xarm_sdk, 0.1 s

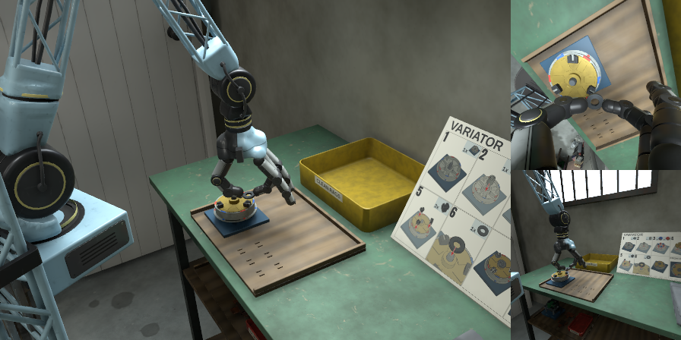R 475 -173 94, 2 -3 -100, 58 -81 4, 22, tips 0 -25 158, 30 95 176, 0 20 160, -30 97 176. Camera -338 -911 759, 66 58 -48, 62 -78 -9
arm.set_servo_cartesian([474.8, -173.1, 94.3, 177.8, -0.1, 35.7])
arm.set_gripper_position(122)
arm.move_thumb(0.0, -25.1, 158.0)
arm.move_index(30.3, 95.5, 176.2)
arm.move_middle(0.0, 20.0, 159.9)
arm.move_ring(-30.3, 97.3, 175.6)

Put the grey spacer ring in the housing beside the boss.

arm.set_servo_cartesian([473.4, -138.5, 91.9, 178.3, 0.0, 35.6])
arm.set_gripper_position(40)
arm.move_thumb(0.0, -21.9, 156.1)
arm.move_index(30.3, 95.1, 176.4)
arm.move_middle(0.0, 13.9, 157.0)
arm.move_ring(-30.3, 97.7, 175.4)
